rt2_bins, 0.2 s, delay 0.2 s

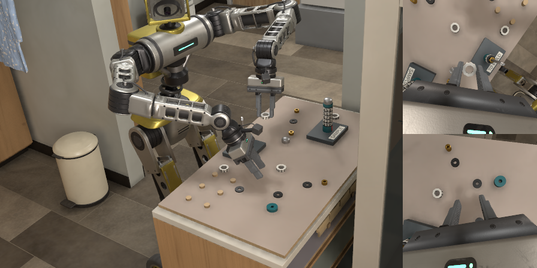R 595 -192 85, 42 27 -87, 53 -84 0, 42. L 473 -11 155, 12 -23 -97, -90 -44 0, 31. Base. Camera 1522 -1225 1080, -64 56 -52, 71 70 -10

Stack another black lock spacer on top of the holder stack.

0 144 132 116 128 128 128 157 113 112 134 128 128 105 255 128 128 128
